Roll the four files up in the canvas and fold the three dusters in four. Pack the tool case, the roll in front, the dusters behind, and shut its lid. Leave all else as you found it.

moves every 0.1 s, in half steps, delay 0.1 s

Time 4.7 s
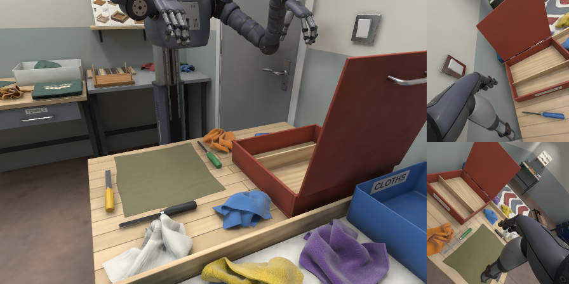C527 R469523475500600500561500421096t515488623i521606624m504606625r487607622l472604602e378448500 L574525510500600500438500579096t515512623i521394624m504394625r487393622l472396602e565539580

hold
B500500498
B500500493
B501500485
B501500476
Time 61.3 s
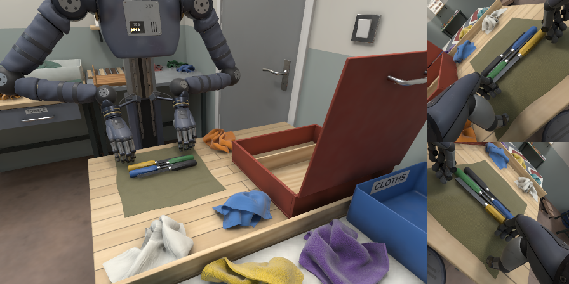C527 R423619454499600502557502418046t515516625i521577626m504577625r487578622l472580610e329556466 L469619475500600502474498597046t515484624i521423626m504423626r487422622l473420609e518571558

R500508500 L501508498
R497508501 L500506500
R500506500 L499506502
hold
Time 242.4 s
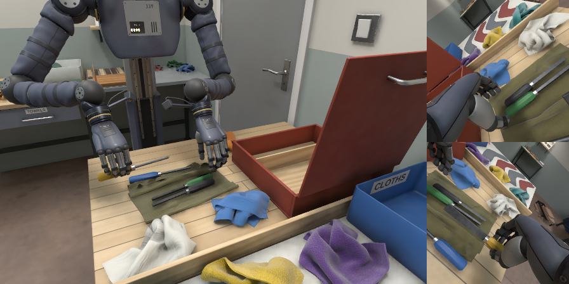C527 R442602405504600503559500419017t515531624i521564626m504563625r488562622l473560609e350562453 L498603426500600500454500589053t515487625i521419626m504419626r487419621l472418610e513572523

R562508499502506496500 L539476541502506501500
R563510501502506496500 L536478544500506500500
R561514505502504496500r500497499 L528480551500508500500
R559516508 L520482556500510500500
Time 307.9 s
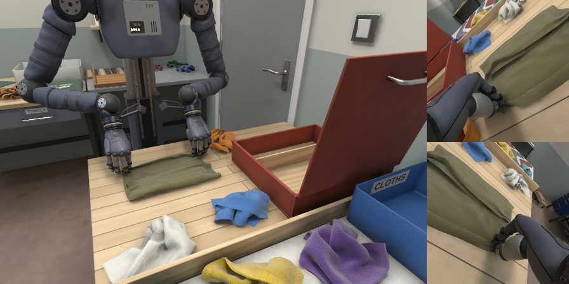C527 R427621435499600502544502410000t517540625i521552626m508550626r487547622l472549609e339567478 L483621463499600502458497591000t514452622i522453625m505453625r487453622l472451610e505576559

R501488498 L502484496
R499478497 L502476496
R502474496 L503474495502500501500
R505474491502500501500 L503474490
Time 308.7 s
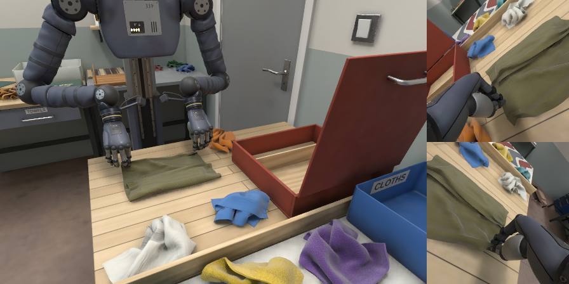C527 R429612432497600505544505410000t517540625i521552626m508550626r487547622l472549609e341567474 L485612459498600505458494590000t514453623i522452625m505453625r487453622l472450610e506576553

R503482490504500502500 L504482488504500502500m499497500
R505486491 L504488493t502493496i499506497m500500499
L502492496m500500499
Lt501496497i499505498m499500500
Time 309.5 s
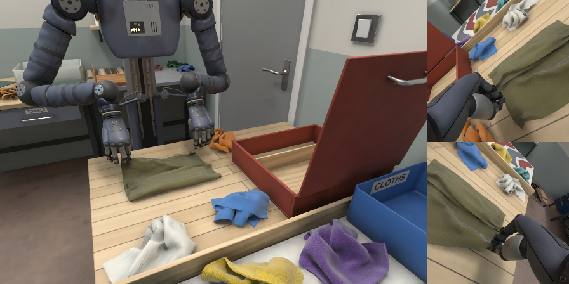C527 R430610431497600506544507410000t517540625i521552626m508550626r487547622l472549609e342567472 L485609458497600507458493590000t514455622i523449626m503451625r487449622l472447610e506577550

L493508505498500499500t500522502i502483502m498481503r500486501l499485501
L489510503496500498500t500529501i501475501m499475501r500476500l500479500
L489510503496500498500t500523501i500478500m500477501
L489510503t500513500i499486499m502487499l500487499
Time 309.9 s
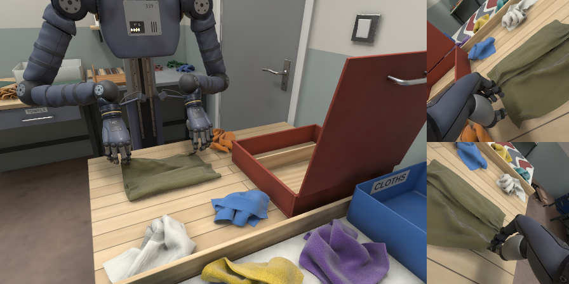C527 R430610431497600506544507410000t517540625i521552626m508550626r487547622l472549609e342567472 L483611458498600505458495590043t514482624i523425627m502424627r487426622l472426610e505577552

L491510504498500499500i498495498r500494499l501493499
L491510504496500498500t501501500
L491510504
L492510503498500499500
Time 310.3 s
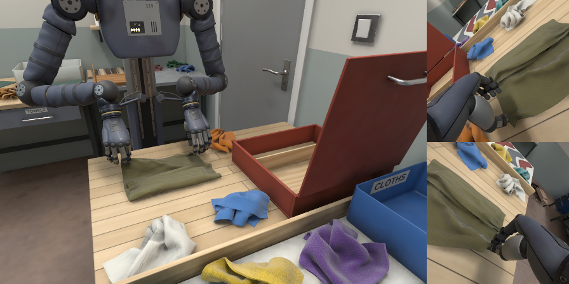C527 R430610431497600506544507410000t517540625i521552626m508550626r487547622l472549609e342567472 L481613459499600503458497590048t514485624i522422625m503422626r487422621l472421609e504577554

L495510502t501499501i499501500m501501499
L495512502498500499500
L495514502
L496514503
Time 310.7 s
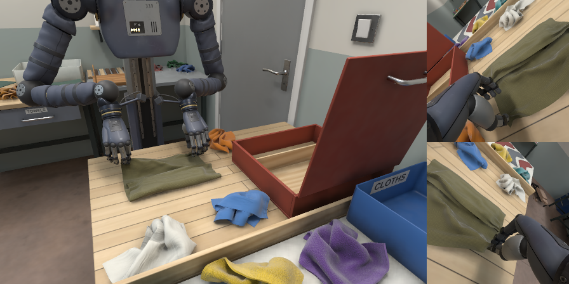C527 R430610431497600506544507410000t517540625i521552626m508550626r487547622l472549609e342567472 L480616459499600502458498591046t515484625i521423625m504423625r487422621l472421609e503577555

L497512501
L497514501
L499514502
L500514500
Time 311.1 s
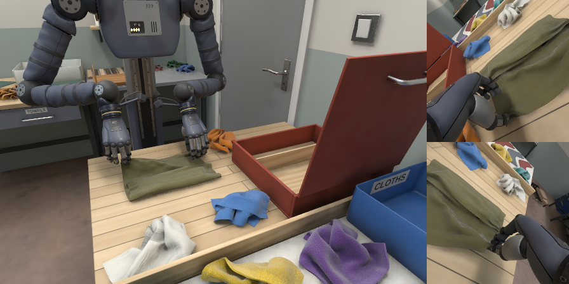C527 R430610431497600506544507410000t517540625i521552626m508550626r487547622l472549609e342567472 L480619460499600502458498591046t515484625i521423625m504423625r487422621l472421609e502577555

L501512498
L500508500
hold
hold
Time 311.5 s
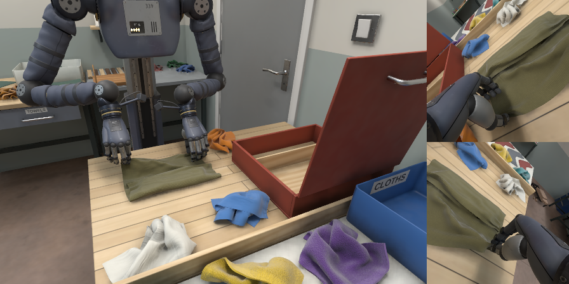C527 R430610431497600506544507410000t517540625i521552626m508550626r487547622l472549609e342567472 L480621460499600502458498591046t515484625i521423625m504423625r487422621l472421609e502577555

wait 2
L500504500
hold
L500504500
L500504500
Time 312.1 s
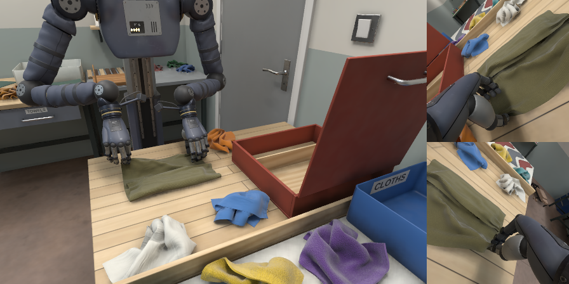C527 R430610431497600506544507410000t517540625i521552626m508550626r487547622l472549609e342567472 L480621460499600502458498591046t515484625i521423625m504423625r487422621l472421609e502577556

hold
L500504500i500499500
L500506500
hold
Lm499499500
Lm499499501
Li501498501
hold
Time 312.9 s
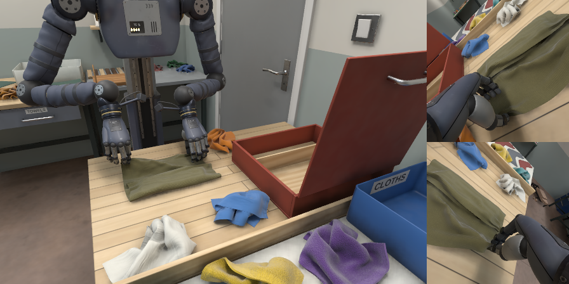C527 R429610431497600506544507410000t517540625i521552626m508550626r487547622l472549609e342567472 L480621459500600501457499591045t515484625i521424626m504423625r487422621l472421609e502577556

hold
Li501497500
L500508500t500494500i500506500m500505500r500505500l500505500
L501506498
L502506496502500501500m500505500r500505500l500505500
L502506496t500495500i500506500m500505500r500505500l500505500
L501508498t500495500i500506500m500505500r500505500l500505500
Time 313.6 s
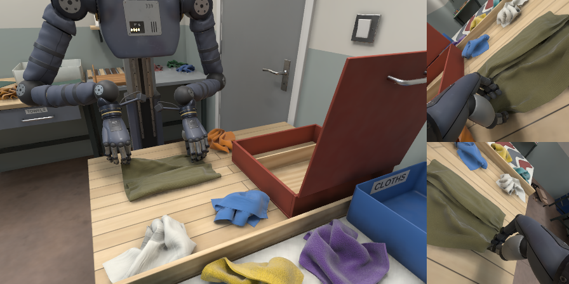C527 R429610431497600506544507410000t517540625i521552626m508550626r487547622l472549609e342567472 L480621458500600501457499590035t515478625i521428626m504428625r487427621l472426609e502577555

L501508498t500495500i500506500m500505500r500505500l500505500
L501508498t500494500i500507500m500505500r500505500l500505500
L501508498t500494500i500507500m500505500r500505500l500505500
L501508498t500494500i500507500m500505500r500505500l500505500
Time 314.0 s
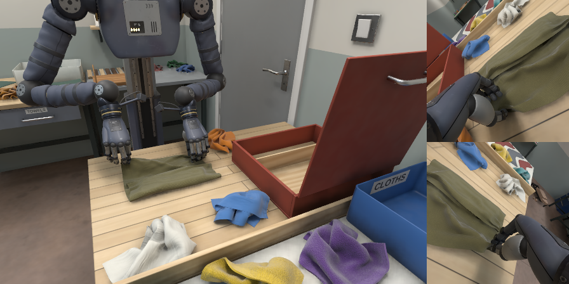C527 R429610431497600506544507410000t517540625i521552626m508550626r487547622l472549609e342567472 L481621457500600500457499590022t515471625i521434626m504435625r487434621l472433609e502577554

L501508498t500494499i500508499m500505500r500505500l500505500
L501508498t500494499i500508499m500505500r500505500l500505500
L501508498t500495500i500508499m500505500r500505500l500505500
L501508498t500496500i500506500m500505500r500505500l500505500
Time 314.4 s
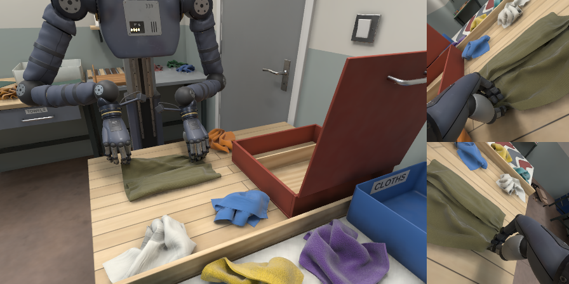C527 R429610431497600506544507410000t517540625i521552626m508550626r487547622l472549609e342567472 L481621456500600501457499590008t515465624i521443626m504441625r487440622l472439609e502578553

Lt500496500i500505500m500505500r500505500l501506500
L502508501t500495500i500505500m500505500r500505500l501506500
Lt500495500i500506499m500505500r500505500l500506500
Lt500494500i500506499m500506500r500505500l500505500
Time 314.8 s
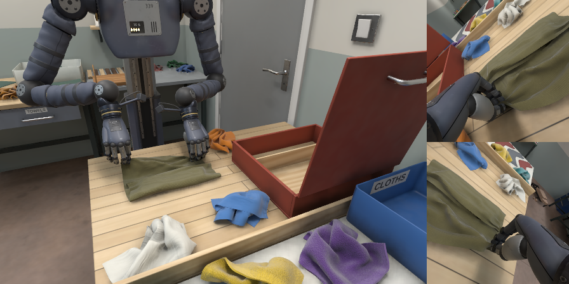C527 R429610431497600506544507410000t517540625i521552626m508550626r487547622l472549609e342567472 L481621456499600501457499590001t515463625i521447626m504446626r487446622l473445609e502578553

Lt500496499i500506498m500506499r500505500l500505500
Lt500495499i500503499m500502499r500505500
Lt501481493i499511496m501505497
Lt503468486i498517493m501508496
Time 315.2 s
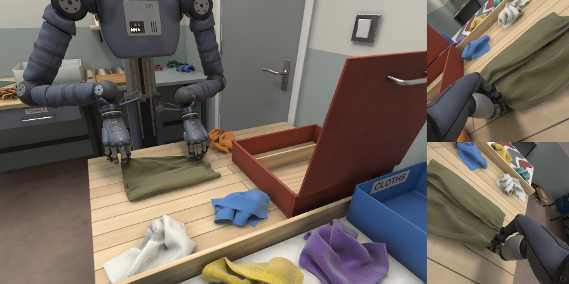C527 R429610431497600506544507410000t517540625i521552626m508550626r487547622l472549609e342567472 L481621456499600501457499590000t516462626i522448626m503448626r487452622l472451609e502578552

Lt504459479i497523489m501512494
Lm501511494
hold
Lt505461479i498524489m503509495
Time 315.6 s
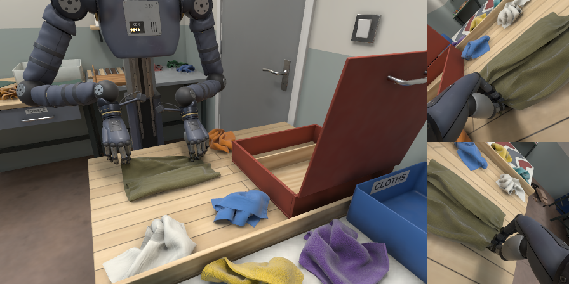C527 R429609431497600506544507410000t517540625i521552626m508550626r487547622l472549609e342567472 L482621456499600501457499590000t515460625i521447626m502451625r487453622l472451609e502578553

hold
hold
R499500497 L499502502
L501494503
L503482499
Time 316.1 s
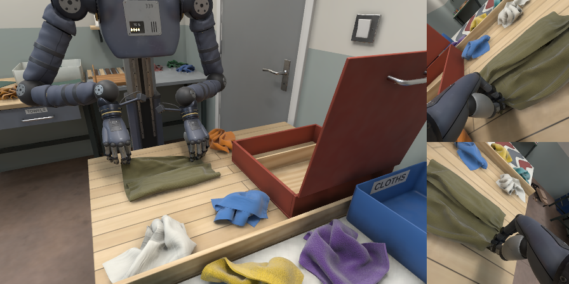C527 R429610431497600506544507410000t517540625i521552626m508550626r487547622l472549609e342567472 L482621456499600501457498590000t516460625i522447626m503451625r487453622l472451609e502578553

R501498498 L505470496
R502494492501500498500 L509468491502500501500
R506494485503500499500 L512472486504500502500
R506494480 L514476482505500503500
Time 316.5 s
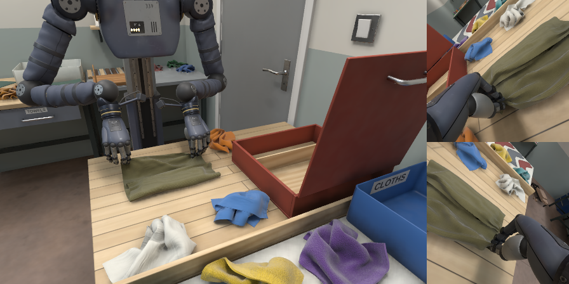C527 R430609429497600507544507411000t517540625i521552626m508550626r487547622l472549609e343567470 L483615454499600503457497590000t516460625i522447626m503451625r487453622l472451609e503578550

R508494480502500501500 L515476481505500503500
R509494478502500501500 L516480479505500503500
R510494476504500502500 L514482478505500503500
R510496473 L515488476506500501500
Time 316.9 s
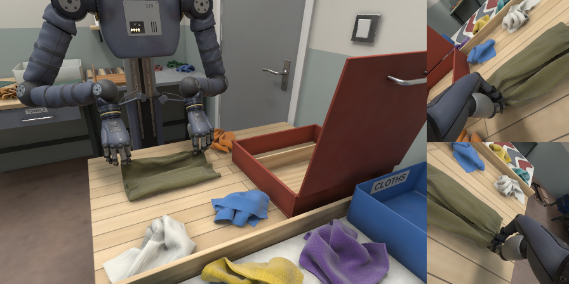C527 R432607425496600508544509411000t517540625i521552626m508550626r487547622l472549609e346567467 L486611451497600506457493590000t516460625i522447626m503451625r487453622l472451609e505577544

R511496470504500502500 L514492473506500501500
R514496469504500502500 L514494473505500503500
R514496469504500502500 L513494475504500502500
R514498469 L513494475504500502500
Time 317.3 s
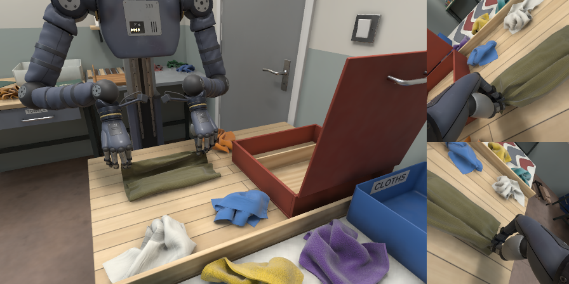C527 R434607419495599511544512411000t517540625i521552626m508550626r487547622l472549609e351568462 L489609445495599511458488590000t516460625i522447626m503451625r487453622l472451609e505577537

R514498469504500502500 L514496473504500502500
R513502471 L512500473504500502500
R513506471502500501500 L513502471504500502500
R514508469502500501500e520494479 L515504472
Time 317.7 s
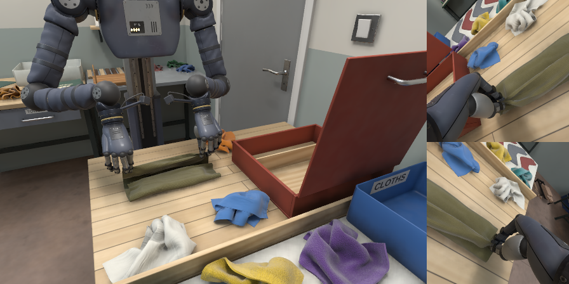C527 R438607411494599513544515411000t517540625i521552626m508550626r487547622l472549609e356567458 L492609439494599514458485589000t516460625i522447626m503451625r487453622l472451609e506576530

R515508472 L515506472502500501500
R515508472502500501500 L514506473502500501500
R515508472502500501500 L512506473502500501500
R510508476 L511504479
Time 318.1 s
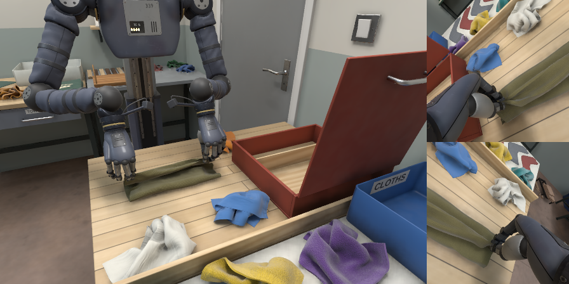C527 R441609405493599515543517412000t517540625i521552626m508550626r487547622l472549609e361566454 L495610433493599515458483589000t516460625i522447626m503451625r487453622l472451609e506575525

R507506483 L508504484
R504502493 L504502493500500500500
R501498498500500500500
hold
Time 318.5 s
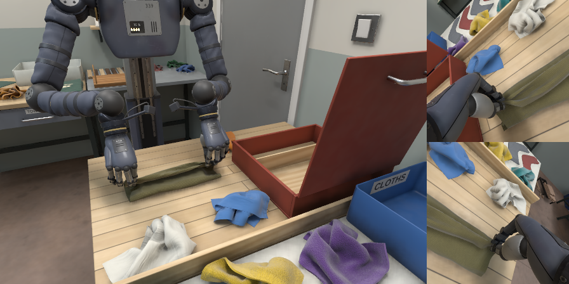C527 R442610403493599515543517411000t517540625i521552626m508550626r487547622l472549609e363566453 L496610431493599516458483589000t516460625i522447626m503451625r487453622l472451609e506574523

hold
L500500500
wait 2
R501502498 L502500496
R503506495 L504502493e509496491
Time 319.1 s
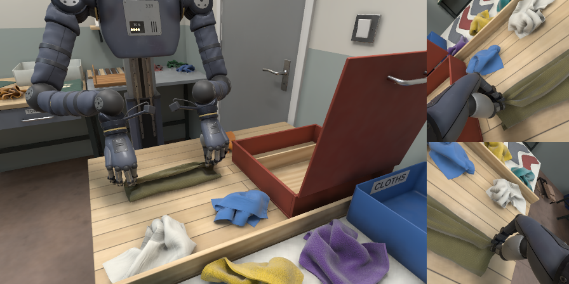C527 R442610403493599515543517411000t517540625i521552626m508550626r487547622l472549609e363566453 L496610430493599515458483589000t516460625i522447626m503451625r487453622l472451609e506574523

R506508489 L506506489e515492488
R507508488 L507508486e516490486
R507510488 L508506484e516490486
R506512489 L507508488e514490487
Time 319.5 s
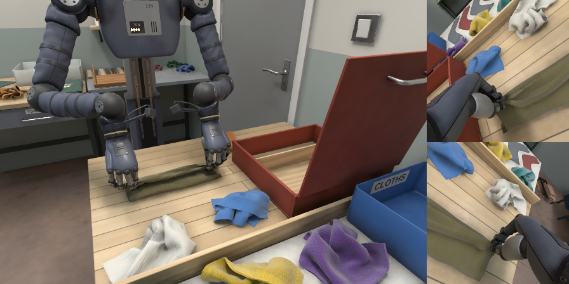C527 R443612400493599515543517412000t517540625i521552626m508550626r487547622l472549609e364566452 L498612428493598516458483589000t516460625i522447626m503451625r487453622l472451609e510572520

R506514489 L506510489
R505514491 L505512491
R504512493 L504510493
R503508495 L503506495
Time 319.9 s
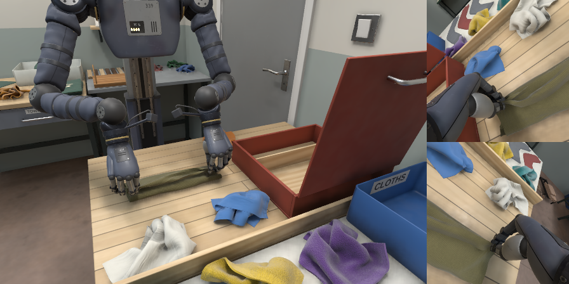C527 R444614398493599515543517412000t517540625i521552626m508550626r487547622l472549609e366566452 L499614426493598516458483589000t516460625i522447626m503451625r487453622l472451609e510571519

hold
hold
R498500499 L500500500
hold
hold
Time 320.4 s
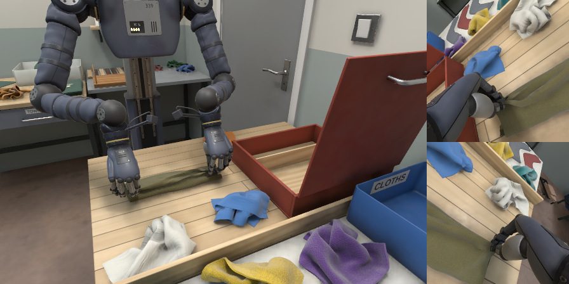C527 R444615398493599515543517411000t517540625i521552626m508550626r487547622l472549609e367566452 L499615425493599515458483589000t516460625i522447626m503451625r487453622l472451609e510571518

hold
hold
Rt503535482i498481491m497489494r500501500l500501500 Lt504465481i497522490m502508495r500499500l500499500
Rt501519491i500494497m497497497r500506500l500505500 Lt502480491i498510495m501500498r500494500l500495500
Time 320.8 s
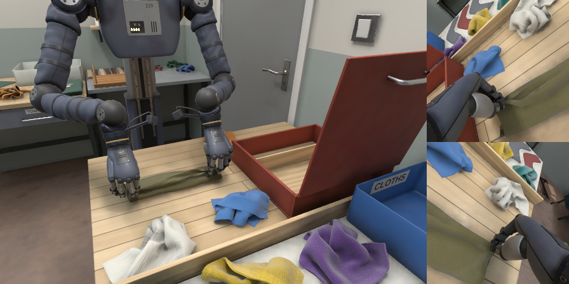C527 R444615398493599515543517411000t517541625i521553626m506550626r487547622l472549609e367566452 L499615425493599515458483589000t516460625i522447626m504450625r487453622l472451609e510571518

Rt499500498i500506500m498507499r500510500l499512501 Lt500500498i499496500m500492500r500490500l499486501
Rt498491500i499507499m501512500r501508500l500513501 Lt499507499i499493499m499490500r501493499l500490500
Rt498488501i498506499m500512501r500508500l501508500 Lt499510500i500493498m500491500r500492500
Rm500507500r500505500l501503499 Lt499509501r500494500l501496499
